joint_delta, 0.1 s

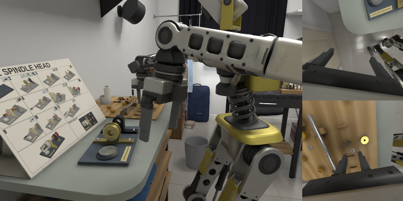R joints 66 79 -75 124 -98 85 154, 339 -326 922, 0 0 -100, -94 33 0, 33. L joints 83 81 -70 128 -89 95 3, 353 320 1031, 15 0 -99, -68 -73 -10, 110. Torso joints 427. Base. Camera 427 793 1229, -11 -96 -26, -99 12 -2

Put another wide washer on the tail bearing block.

R470490483488468465502500 B500500500
